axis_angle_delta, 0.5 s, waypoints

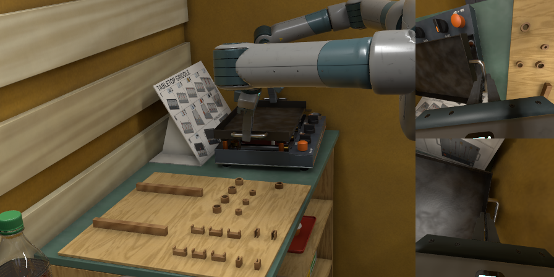R 549 -740 987, -4 -38 -93, 0 -93 38, 4. L 558 -299 986, 16 -29 -94, 2 96 -29, 12. Base. Camera 201 1339 1528, 27 -91 -31, -96 -26 -6

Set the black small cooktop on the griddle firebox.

right position: -0.1 -0.1 -1.0; rotation: -0.79 -0.15 0.60 0.5; gripper: 0.0
left position: -0.1 0.0 -0.8; rotation: -0.31 0.33 0.89 0.7; gripper: 0.0
base: 0.0 0.0 0.0
